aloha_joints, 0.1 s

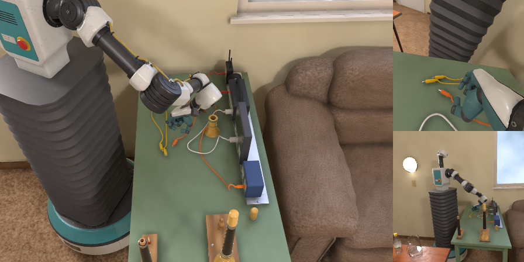R joints -30 60 92 96 -79 -98, 126 -434 803, -27 -1 -96, -3 100 0, 10, tips 17 29 106, 18 65 108, 6 43 74, -10 40 66, -21 40 59. Torso joints 449. Base. Camera -716 -878 1922, 60 26 -76, 41 -91 1
[-0.522, 1.043, 1.604, 1.684, -1.383, -1.715, 0.10, 0.017, 0.029, 0.106, 0.018, 0.065, 0.108, 0.006, 0.043, 0.074, -0.010, 0.040, 0.066, -0.021, 0.040, 0.059, 0.449, 0.000, 0.000, 0.000]

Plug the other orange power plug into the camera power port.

[-0.523, 1.043, 1.605, 1.685, -1.381, -1.716, 0.11, 0.017, 0.029, 0.107, 0.018, 0.065, 0.108, 0.005, 0.043, 0.074, -0.010, 0.040, 0.067, -0.022, 0.040, 0.058, 0.449, 0.000, 0.000, -0.001]
